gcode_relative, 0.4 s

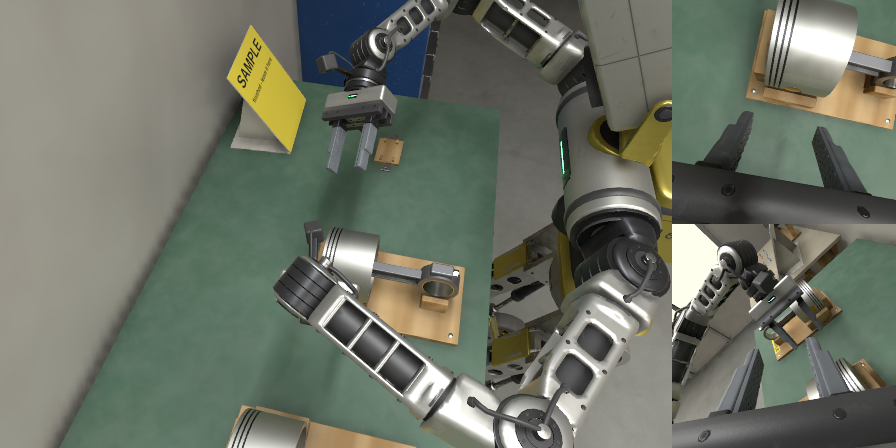R 457 110 304, 3 94 -33, 87 -19 -46, 44. L 456 275 163, -1 -42 -91, -100 3 0, 60. Base. Camera 360 641 878, 13 -58 -81, -98 -20 -1

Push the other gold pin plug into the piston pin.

M2
